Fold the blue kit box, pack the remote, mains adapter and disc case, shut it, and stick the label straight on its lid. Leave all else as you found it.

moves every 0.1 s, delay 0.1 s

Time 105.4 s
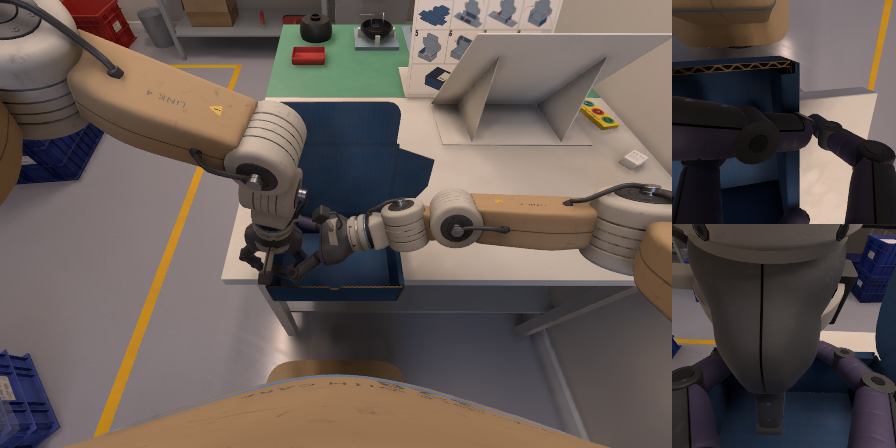C556 R471613307406535500500500600054t500463646i500534646e588571290 L469627304484599499401484501038t500527646i500473646e436528301 E500556

hold
hold
L500494500501500501500t500497500i500503500
L500488500t500496500i500505500
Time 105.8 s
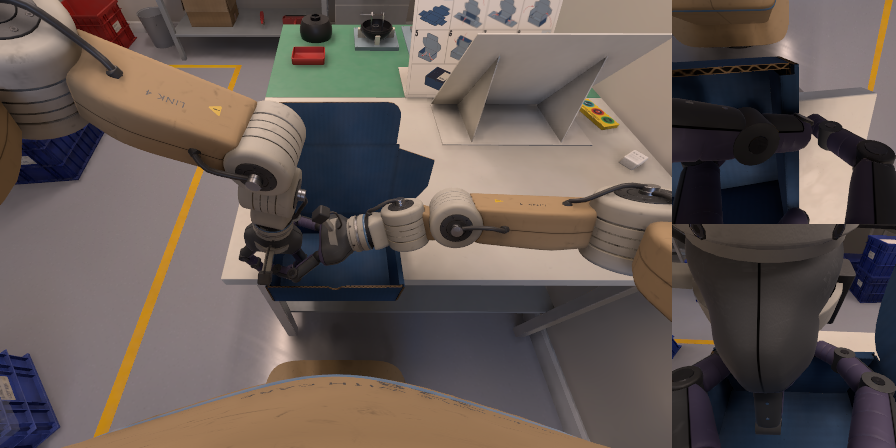C556 R471613307406535500500500600054t500463646i500534646e587571290 L469626305484599500401484500037t500527646i500474646e436527301 E500556

L500486499t500496500
L499486499t500500501i500501500e500487498
L499486499t500494498i500510497e501484497
L499486499t500498500i500502500e502483496
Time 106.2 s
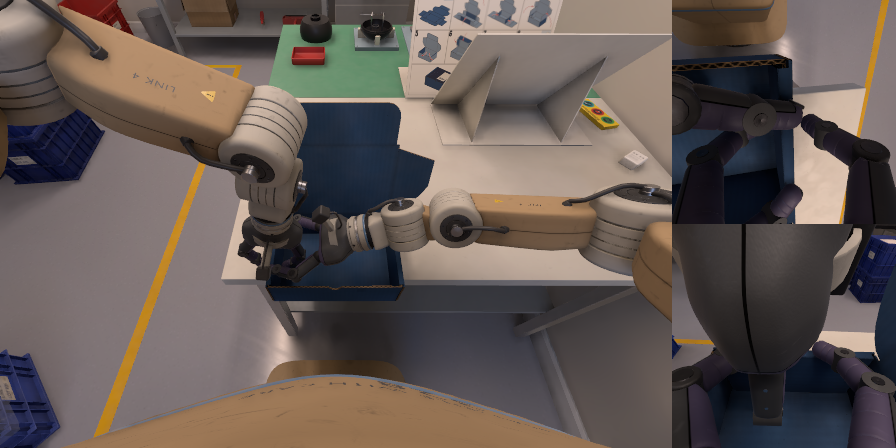C556 R471613307406535500500500600054t500463646i500534646e587571290 L469621305483599500401483500028t500523646i500479646e437522300 E500556

L499487499t500492498i500512497
L499486499500498498500t500502501i500498501
L498486500501486490500t500502501i500497501
L497486500501472481500t500498501i500500502
